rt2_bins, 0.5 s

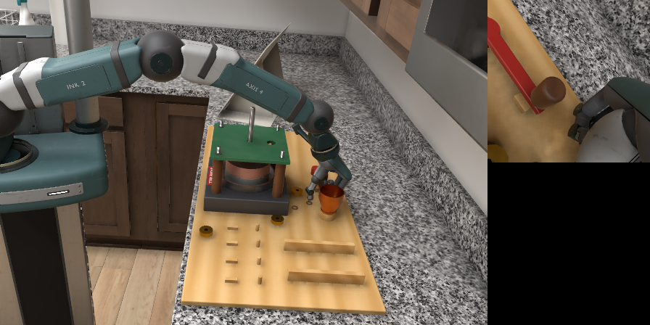R 159 709 939, 2 -24 -97, 8 97 -24, 9, tips 22 14 122, 20 35 74, 5 40 64. Base. Camera 980 180 1556, -82 31 -49, 31 95 8

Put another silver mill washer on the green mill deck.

0 125 128 126 120 124 142 232 128 128 128 128 128 125 128 128 128 128 128 128
